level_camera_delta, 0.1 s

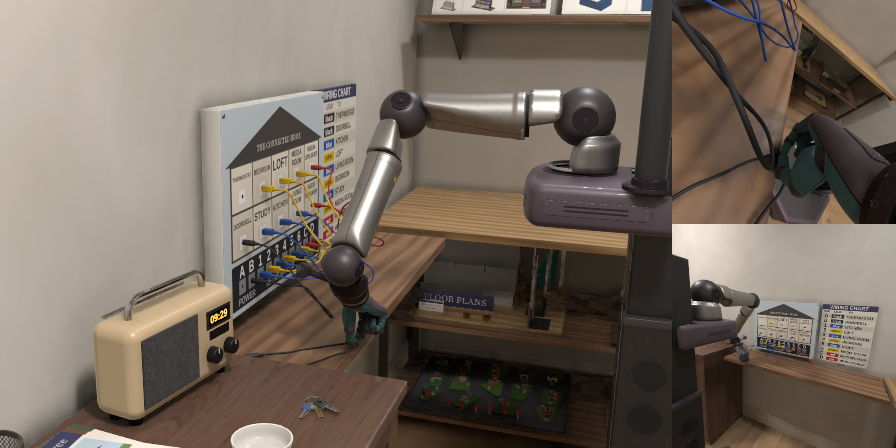R 49 621 1495, -5 100 3, 49 0 87, 0, tips 17 39 107, 19 52 108, 6 44 66, -10 42 59, -22 41 53. Base. Camera 624, 0 24 97, 100 -1 0

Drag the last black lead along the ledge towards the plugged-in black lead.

R500501502500500500501t501506497i501496497m500500500r500500500l501500499 B500500500
